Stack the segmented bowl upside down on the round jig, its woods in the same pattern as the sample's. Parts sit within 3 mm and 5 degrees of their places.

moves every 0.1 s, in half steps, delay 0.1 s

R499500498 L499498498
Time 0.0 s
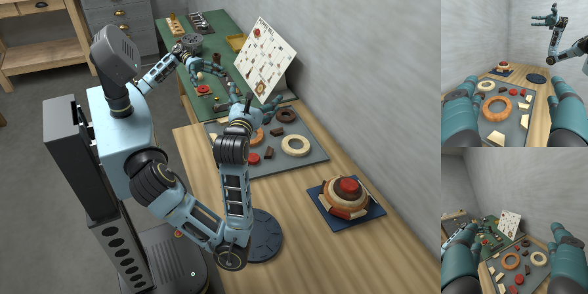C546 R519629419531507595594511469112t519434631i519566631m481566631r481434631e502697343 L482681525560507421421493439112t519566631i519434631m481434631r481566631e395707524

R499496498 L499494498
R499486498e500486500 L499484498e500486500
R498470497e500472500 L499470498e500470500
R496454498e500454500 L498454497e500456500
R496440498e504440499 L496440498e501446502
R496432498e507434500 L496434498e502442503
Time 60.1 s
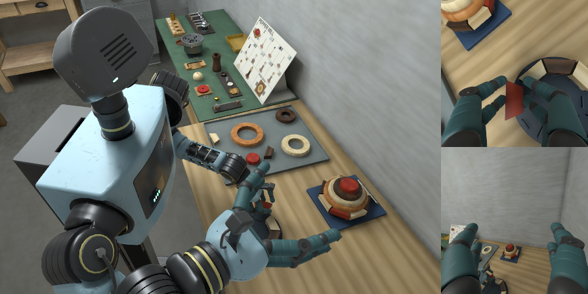C546 R521594309579507561560512421112t519434631i519566631m481566631r481434631e465663256 L532725393551586493461517410024t519521631i519480631m481479631r481521631e444686443

hold
L499500498
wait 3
Lm500509497
hold
Lr500490497
Lm500510497
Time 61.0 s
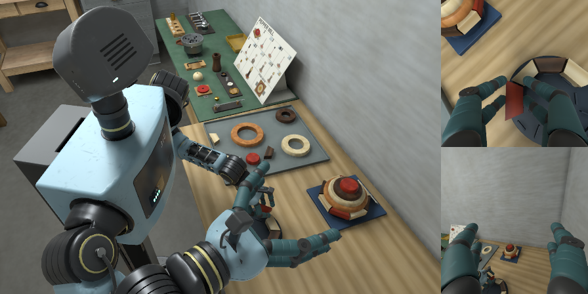C546 R521594309579507561560512421112t519434631i519566631m481566631r481434631e465663256 L532725392551586491458516411024t519521631i519480631m481479631r481521631e444686443

L498506501499502498500
L498518504498502497500
L498530504498504497500e496492515
L496532505e496494512
L497528502e498496508
L496520501e498500501
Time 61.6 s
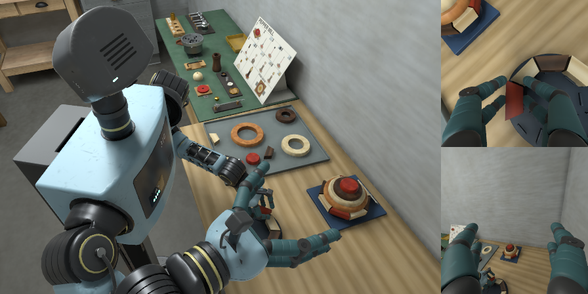C546 R521594309579507561561512421112t519434631i519566631m481566631r481434631e465663256 L532729392552585490456516412024t519521631i519480631m481479631r481521631e443685445

L496514498
L495508496496500501500
L495506496489500505500
L499508503478500510500m500511497r500489497
L503506508473500513500
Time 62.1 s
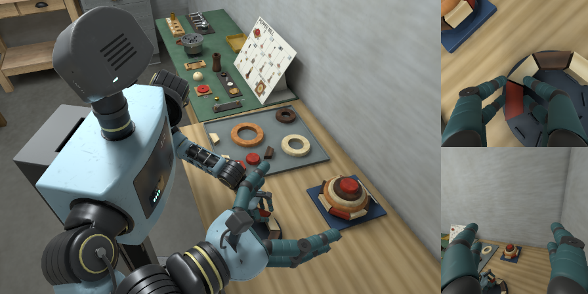C546 R521594309579507561561512421112t519434631i519566631m481566631r481434631e465663256 L531733391551585487456512411024t519521631i519480631m481479631r481521631e443685446

L504504509
Lt500506500i500493500m500503498r500497498
Lm500502498r500498498
Li500494500m500501498r500499498
Lm500501499r500500499
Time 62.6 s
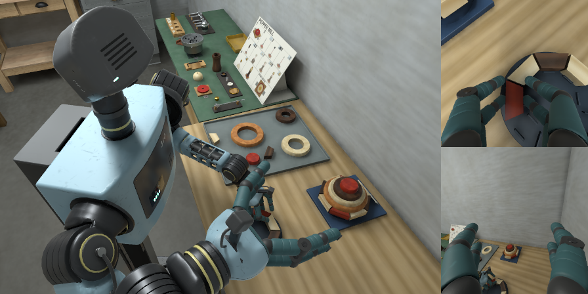C546 R522594309579507561560512421112t519434631i519566631m481566631r481434631e465663256 L532733392546586478456501410033t519525631i519476631m481478630r481522631e444684448

Lm500499500
Lr500501500
Lm500498500r500502500
Lm500497501r500503501
Lm500496501r500504501
